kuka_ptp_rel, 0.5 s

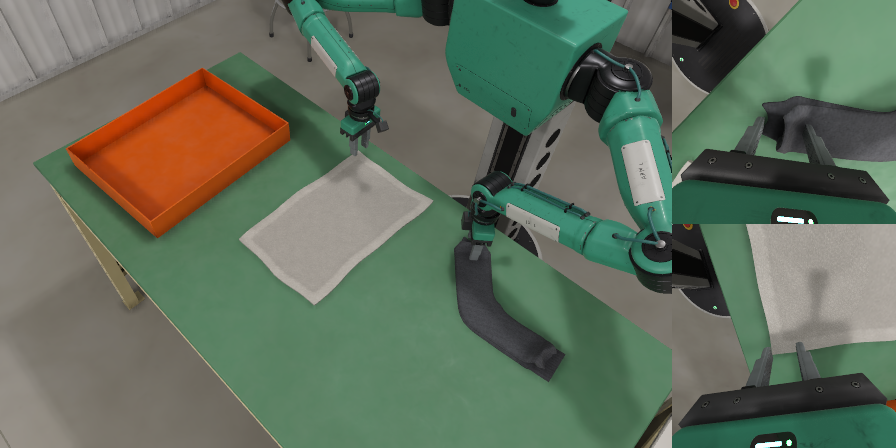R joints 74 61 -99 138 -113 80 -15, 357 -236 56, 0 0 -100, 100 8 0, 35. L joints 83 48 -117 136 62 -72 47, 350 185 19, 0 0 -100, 73 69 0, 58. Torso joints 656. Base. Camera 1133 555 1145, -40 -46 -79, -75 66 0

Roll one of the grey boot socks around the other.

R: PTP_REL {A1 0.04, A2 -0.07, A3 0.04, A4 -0.10, A5 0.12, A6 0.03, A7 -0.05}
L: PTP_REL {A1 -0.63, A2 -0.01, A3 -0.20, A4 -0.57, A5 -0.63, A6 0.37, A7 -0.24}
